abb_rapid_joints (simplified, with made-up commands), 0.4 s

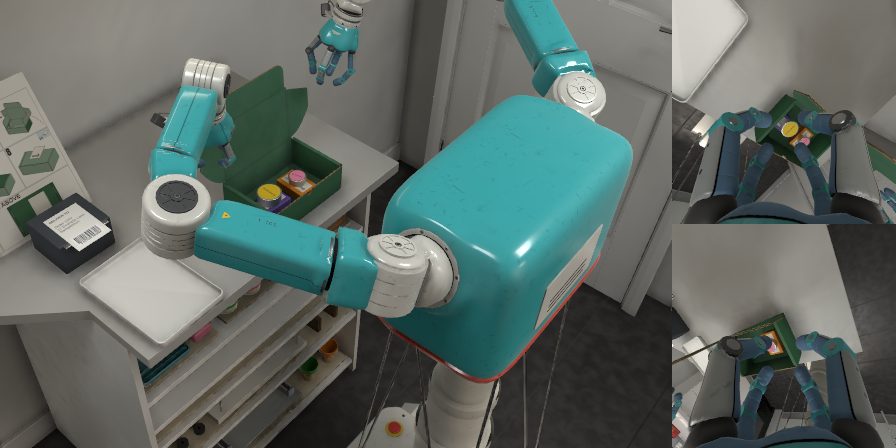R joints 108 57 -99 86 -60 63 26, 546 -176 219, 15 27 -95, -93 -28 -23, 40, tips 0 -27 123, 27 0 123, 0 26 123, -27 0 123. L joints 91 55 -70 93 -85 79 59, 535 167 216, 24 -18 -95, 97 3 24, 42, tips 0 29 122, 26 0 121, 0 -26 121, -26 0 122. Torso joints 472. Base. Camera -356 917 1164, 44 -56 -70, -77 -64 3
T_ROB_R: MoveAbsJ [108.2,56.6,-98.8,86.1,-60.0,63.3,25.9], v10, fine, tool0;
T_ROB_R: g_MoveTo 39.7;
T_ROB_R: Set_thumb [0.0,-26.7,123.2];
T_ROB_R: Set_index [26.5,0.0,123.5];
T_ROB_R: Set_middle [0.0,26.5,123.4];
T_ROB_R: Set_ring [-26.7,0.0,123.4];
T_ROB_L: MoveAbsJ [90.9,54.9,-70.1,93.4,-85.5,79.0,59.2], v10, fine, tool0;
T_ROB_L: g_MoveTo 42.2;
T_ROB_L: Set_thumb [0.0,29.3,122.0];
T_ROB_L: Set_index [26.1,0.0,121.4];
T_ROB_L: Set_middle [0.0,-26.3,121.1];
T_ROB_L: Set_ring [-25.9,0.0,121.5];
Set_torso [472.3];
Set_base [0.0,0.0,0.0];

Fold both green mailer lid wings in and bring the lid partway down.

T_ROB_R: MoveAbsJ [106.5,55.1,-95.4,81.8,-59.1,64.3,9.7], v60, fine, tool0;
T_ROB_R: g_MoveTo 41.3;
T_ROB_R: Set_thumb [0.0,-27.7,123.2];
T_ROB_R: Set_index [27.2,0.0,123.4];
T_ROB_R: Set_middle [0.0,26.7,123.4];
T_ROB_R: Set_ring [-26.8,0.0,123.3];
T_ROB_L: MoveAbsJ [88.9,51.4,-65.4,80.5,-79.6,79.4,15.5], v150, fine, tool0;
T_ROB_L: g_MoveTo 41.1;
T_ROB_L: Set_thumb [0.0,26.9,122.7];
T_ROB_L: Set_index [24.4,0.0,122.3];
T_ROB_L: Set_middle [0.0,-25.0,122.1];
T_ROB_L: Set_ring [-24.7,0.0,122.5];
